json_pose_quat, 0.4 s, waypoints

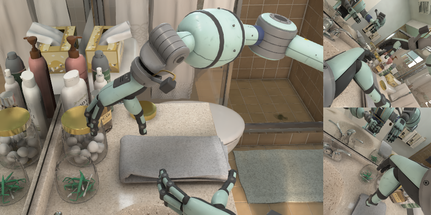R 699 -239 196, 1 -1 -100, 100 -4 1, 90, tips 15 -5 124, 21 99 126, 4 100 126, -13 100 121. L 537 -146 154, -2 -100 1, -100 2 0, 96, tips 15 24 116, 21 -117 117, 4 -118 118, -12 -118 114. Camera 635 342 688, -4 -80 -60, -100 5 1
{"right": {"position": [0.699, -0.239, 0.196], "rotation": [0.004, 0.722, 0.692, 0.000], "gripper": 0.090, "thumb": [0.015, -0.005, 0.124], "index": [0.021, 0.099, 0.126], "middle": [0.004, 0.100, 0.126], "ring": [-0.013, 0.100, 0.121]}, "left": {"position": [0.537, -0.146, 0.154], "rotation": [0.507, 0.493, -0.503, 0.497], "gripper": 0.096, "thumb": [0.015, 0.024, 0.116], "index": [0.021, -0.117, 0.117], "middle": [0.004, -0.118, 0.118], "ring": [-0.012, -0.118, 0.114]}}

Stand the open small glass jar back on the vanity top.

{"right": {"position": [0.643, -0.237, 0.225], "rotation": [0.000, 0.722, 0.692, -0.002], "thumb": [0.016, -0.006, 0.124], "index": [0.021, 0.100, 0.125]}, "left": {"position": [0.537, -0.146, 0.153], "rotation": [0.506, 0.494, -0.503, 0.496], "thumb": [0.016, 0.024, 0.116]}}
